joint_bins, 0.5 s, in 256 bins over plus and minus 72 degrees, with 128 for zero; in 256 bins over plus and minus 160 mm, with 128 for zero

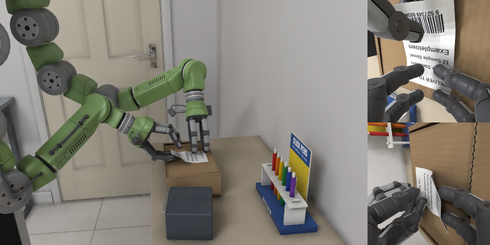R joints -45 -12 9 122 116 90 13, 485 -6 112, 83 -1 -56, -56 1 -83, 23, tips 18 -19 147, 18 20 146, -18 24 146, -18 -19 147. L joints -7 14 34 66 162 135 58, 566 11 97, 1 -51 -86, 0 86 -51, 10, tips 19 13 146, 18 -14 146, -18 -14 146, -18 13 147. Torso joints 685. Base. Camera 445 -903 535, 8 93 -35, 99 -9 -4

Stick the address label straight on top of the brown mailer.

128 128 129 129 127 130 127 55 128 126 128 128 130 128 128 128 129 128 126 128 128 128 128 128 128 127 128 44 127 130 128 128 128 128 128 128 128 128 128 128 128 128 128 128
